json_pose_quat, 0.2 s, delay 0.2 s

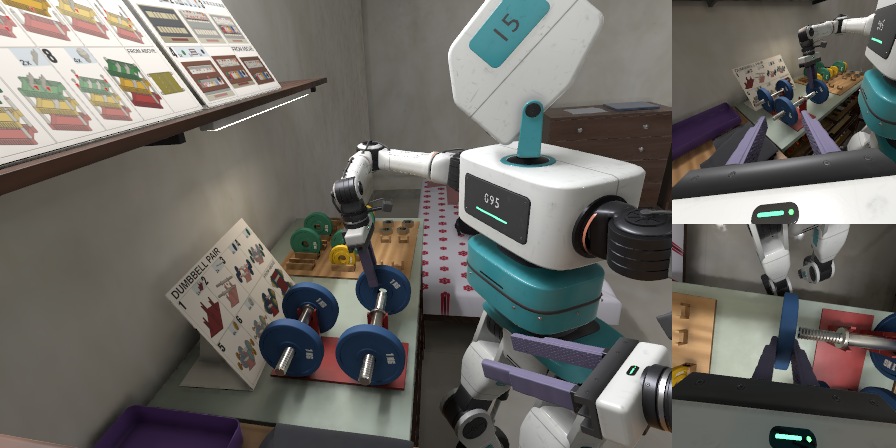R 340 -217 133, -17 9 -98, 50 87 0, 24. L 325 285 285, 36 -88 -30, -93 -38 0, 64. Base. Camera 638 640 695, -22 -89 -40, -96 28 -10
{"right": {"position": [0.340, -0.217, 0.133], "rotation": [0.094, -0.258, -0.961, -0.023], "gripper": 0.024}, "left": {"position": [0.325, 0.285, 0.285], "rotation": [0.329, 0.671, -0.449, 0.489], "gripper": 0.064}, "base": [0.000, 0.000, 0.000]}

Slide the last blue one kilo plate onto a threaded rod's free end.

{"right": {"position": [0.346, -0.202, 0.138], "rotation": [0.102, -0.253, -0.962, -0.028], "gripper": 0.010}}
